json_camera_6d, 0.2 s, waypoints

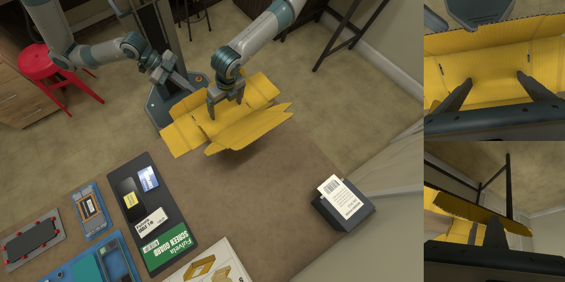R -77 -202 796, 73 46 51, 38 -89 26, 0. L 56 -131 799, 6 35 93, 84 -52 15, 117. Base. Camera 718, -6 -35 -93
{"right": {"position": [-0.077, -0.202, 0.796], "rotation": [-0.572, -0.002, 0.821, 0.381, -0.886, 0.263], "gripper": 0.000}, "left": {"position": [0.056, -0.131, 0.799], "rotation": [-0.540, -0.775, 0.328, 0.839, -0.523, 0.146], "gripper": 0.117}, "base": [0.000, 0.000, 0.000]}

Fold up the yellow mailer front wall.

{"right": {"position": [-0.058, -0.179, 0.769], "rotation": [-0.599, 0.099, 0.795, 0.242, -0.924, 0.297], "gripper": 0.000}, "left": {"position": [0.058, -0.130, 0.809], "rotation": [-0.539, -0.777, 0.327, 0.840, -0.524, 0.141], "gripper": 0.118}, "base": [0.000, 0.000, 0.000]}
